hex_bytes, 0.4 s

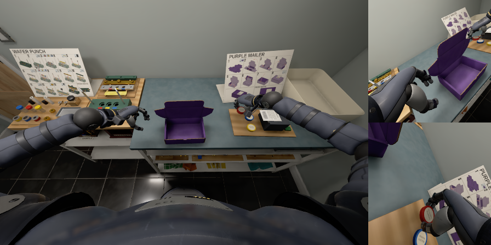R 335 582 467, 21 97 13, -54 0 84, 42, tips 14 17 124, 23 73 126, 6 76 125, -10 42 56, -22 41 51. L -189 495 317, 35 94 -2, -29 9 -95, 40, tips 15 -19 124, 23 -75 126, 6 -74 125, -10 -41 66, -21 -39 59. Base. Head 0 57. Camera 1547, 0 84 54, 100 0 0

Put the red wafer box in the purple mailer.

C1C74D7066E77B255AB6E80080080080080080080080080080080080080080080080080080080080080094B800800800800800800800800800800800800800800800800800800800800
